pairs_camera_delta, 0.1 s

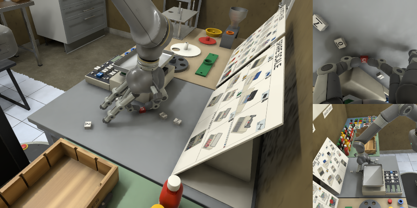R -49 17 704, -14 71 69, -93 14 -33, 15, tips 0 -22 157, 30 120 160, 0 16 160, -30 119 162. Camera 470, 7 -77 -63

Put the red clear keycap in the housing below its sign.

position x=+1 y=-4 z=-3 grip=-15 thumb thumb_x=+0 thumb_y=+3 thumb_z=+0 index index_x=+0 index_y=-5 index_z=+4 middle middle_x=+0 middle_y=-2 middle_z=+0 ring ring_x=+0 ring_y=-4 ring_z=+3
